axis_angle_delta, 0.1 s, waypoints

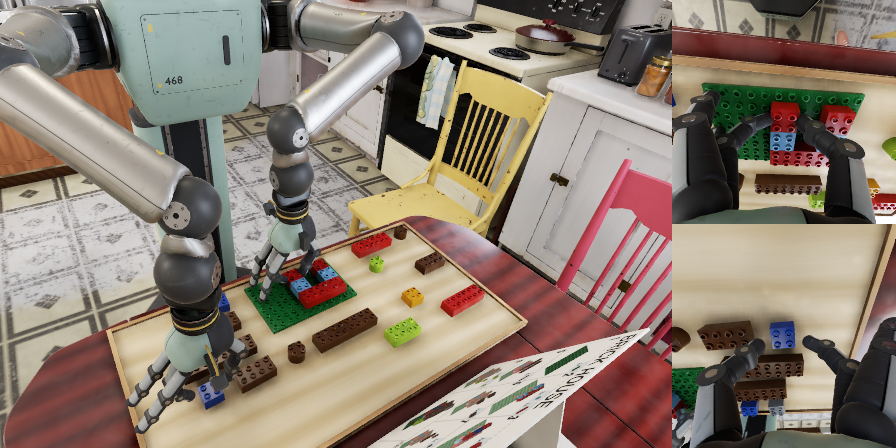R 644 -200 810, 0 0 -100, 3 -100 0, 43, tips 0 -32 145, 23 102 130, 0 30 147, -23 102 130. L 483 35 798, 1 1 -100, -2 100 1, 25, tips 0 22 144, 23 -77 145, 0 -20 145, -23 -79 145. Base. Camera 1050 -279 1411, -65 47 -60, 55 83 7

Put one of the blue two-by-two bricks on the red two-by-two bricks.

right position: 0.0 0.0 -1.6; rotation: 0.01 -0.05 1.00 0.5; gripper: 4.4; thumb: 0.0 0.0 -0.1; index: 0.0 0.1 -0.1; middle: 0.0 -0.1 0.0; ring: 0.0 0.1 -0.1
left position: 0.0 0.0 -0.4; rotation: 0.48 0.80 -0.37 0.1; gripper: 1.0; thumb: 0.0 -2.4 -1.0; index: 0.0 -0.1 0.0; middle: 0.0 3.3 -1.6; ring: 0.0 0.0 0.0
base: 0.1 0.0 0.1
